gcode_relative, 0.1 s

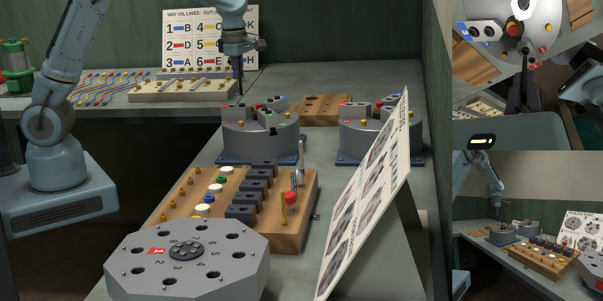R 547 -119 216, 0 0 -100, -85 -53 0, 7. Base. Camera -163 -1643 622, 37 86 -35, 90 -42 -9

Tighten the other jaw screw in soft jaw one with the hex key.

G91 G1 X0.0 Y0.0 Z0.0 A0.0 B0.0 C0.2 S0.0
